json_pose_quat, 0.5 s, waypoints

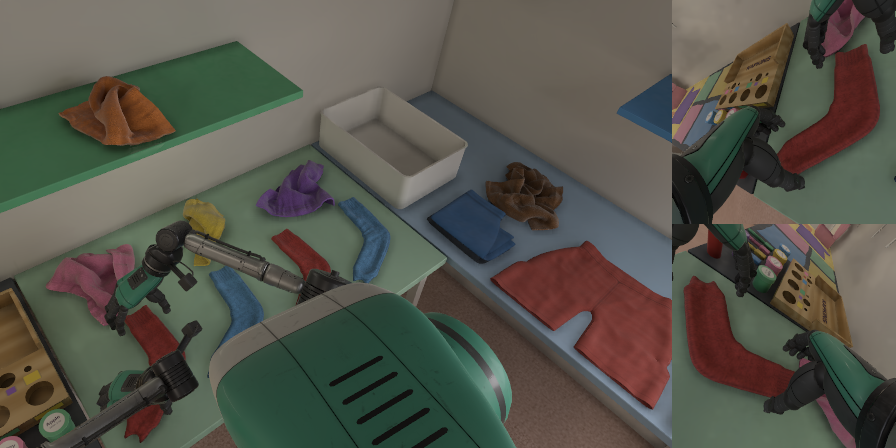R 612 42 49, -1 1 -100, 10 99 1, 84, tips 15 -3 125, 21 97 125, 4 96 125, -12 97 122, -28 97 106. L 442 128 47, -1 0 -100, -80 -60 0, 86, tips 15 4 124, 21 -97 125, 4 -98 125, -12 -98 121, -28 -98 105. Base. Camera -60 179 1015, 48 -50 -72, -65 -76 9
{"right": {"position": [0.612, 0.042, 0.049], "rotation": [0.006, -0.052, -0.999, -0.005], "gripper": 0.084, "thumb": [0.015, -0.003, 0.125], "index": [0.021, 0.097, 0.125], "middle": [0.004, 0.096, 0.125], "ring": [-0.012, 0.097, 0.122], "little": [-0.028, 0.097, 0.106]}, "left": {"position": [0.442, 0.128, 0.047], "rotation": [0.001, 0.894, -0.449, -0.003], "gripper": 0.086, "thumb": [0.015, 0.004, 0.124], "index": [0.021, -0.097, 0.125], "middle": [0.004, -0.098, 0.125], "ring": [-0.012, -0.098, 0.121], "little": [-0.028, -0.098, 0.105]}, "base": [0.000, 0.000, 0.000]}

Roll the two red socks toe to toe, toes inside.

{"right": {"position": [0.614, 0.040, 0.012], "rotation": [0.001, -0.036, -0.999, -0.005], "gripper": 0.085, "thumb": [0.015, -0.002, 0.125], "middle": [0.004, 0.097, 0.125]}, "left": {"position": [0.443, 0.126, 0.011], "rotation": [0.001, 0.894, -0.448, -0.002], "ring": [-0.012, -0.098, 0.122]}}
